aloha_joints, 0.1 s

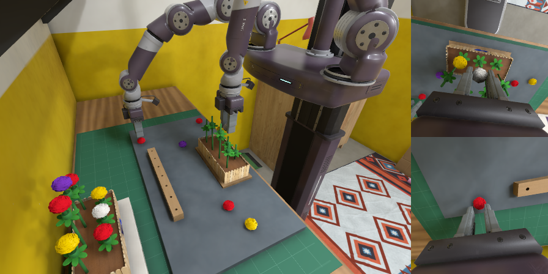R joints 9 76 14 51 0 38 -8, 568 -271 73, 1 -1 -100, 1 100 -1, 24. L joints -40 23 44 102 0 11 39, 298 -7 175, -1 0 -100, 1 100 0, 33. Torso joints 883. Base. Camera 643 525 564, -36 -74 -57, -90 44 0
[-0.693, 0.405, 0.776, 1.774, -0.003, 0.192, 0.685, 0.35, 0.157, 1.331, 0.239, 0.893, -0.009, 0.668, -0.140, 0.26, 0.883, 0.000, 0.000, 0.000]

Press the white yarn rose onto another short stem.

[-0.692, 0.405, 0.774, 1.773, -0.001, 0.195, 0.682, 0.00, 0.157, 1.335, 0.236, 0.888, -0.008, 0.672, -0.140, 0.26, 0.883, 0.000, 0.000, 0.000]
